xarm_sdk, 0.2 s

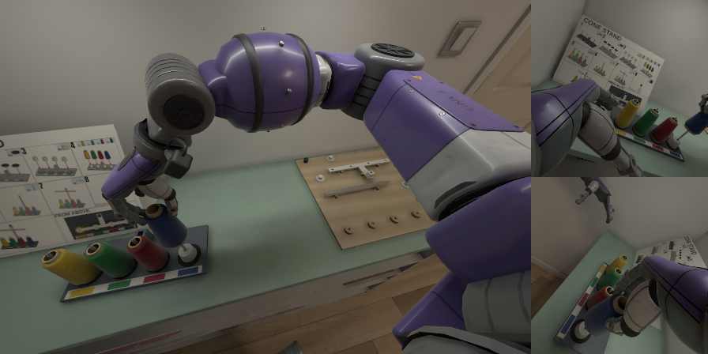R 415 49 213, -1 0 -100, 32 95 0, 33, tips 15 21 124, 24 69 125, 6 69 125, -10 43 56. L 336 395 176, 6 -86 -50, -100 -7 0, 96, tips 15 12 123, 21 -106 124, 4 -106 125, -13 -107 122. Base. Head -29 46. Camera 165 -39 490, 61 -34 -72, -48 -87 0
right.set_servo_cartesian([415.0, 49.4, 212.9, -179.9, -0.3, 161.6])
right.set_gripper_position(292)
right.move_thumb(15.2, 21.2, 124.2)
right.move_index(23.6, 69.4, 125.5)
right.move_middle(6.1, 69.0, 125.1)
right.move_ring(-9.9, 42.8, 55.5)
left.set_servo_cartesian([336.5, 394.5, 175.6, -180.0, -60.1, -85.9])
left.set_gripper_position(850)
left.move_thumb(15.0, 12.0, 123.1)
left.move_index(21.1, -105.7, 124.2)
left.move_middle(4.0, -106.2, 125.3)
left.move_ring(-12.5, -106.9, 121.6)
base.move(0.0, 0.0, 0.0)
head.move(-29.0, 45.8)

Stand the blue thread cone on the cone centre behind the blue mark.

right.set_servo_cartesian([415.0, 49.4, 168.9, -179.9, -0.3, 161.6])
right.set_gripper_position(159)
right.move_thumb(16.9, 38.3, 120.3)
right.move_index(22.6, 60.4, 123.4)
right.move_middle(6.0, 61.7, 122.4)
right.move_ring(-9.8, 42.6, 55.6)
left.set_servo_cartesian([336.4, 394.7, 175.6, -180.0, -60.1, -85.9])
base.move(-0.2, -0.1, 0.0)
head.move(-28.8, 45.8)
